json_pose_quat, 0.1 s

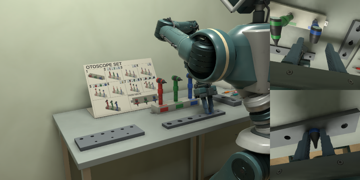R 298 -35 829, -31 0 -95, 0 -100 0, 21. L 496 -75 1032, 0 0 -100, 1 -100 0, 46. Base. Camera -587 796 1248, 87 -42 -24, -44 -89 -5
{"right": {"position": [0.298, -0.035, 0.829], "rotation": [0.001, 0.987, 0.002, -0.158], "gripper": 0.021}, "left": {"position": [0.496, -0.075, 1.032], "rotation": [0.002, 1.000, 0.004, 0.000], "gripper": 0.046}, "base": [0.000, 0.000, 0.000]}

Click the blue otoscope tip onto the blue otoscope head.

{"right": {"position": [0.300, -0.035, 0.841], "rotation": [-0.001, 0.989, 0.002, -0.150], "gripper": 0.000}, "left": {"position": [0.495, -0.075, 1.031]}}
